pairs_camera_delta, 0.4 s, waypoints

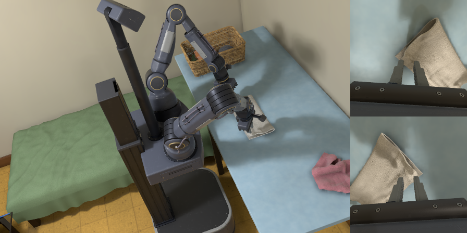R 360 58 1789, 33 50 80, -37 85 -38, 20. L 298 -97 1967, 42 74 53, 73 7 -68, 20. Base. Camera 2201, -22 -70 -68

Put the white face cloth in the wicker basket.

R: position x=+57 y=-2 z=-137 rotation rx=-13.9 ry=-8.3 rz=-1.2 | L: position x=+31 y=-28 z=-75 rotation rx=+12.7 ry=+5.4 rz=+18.9 | base forward=+0 left=+0 turn_left=+0.0
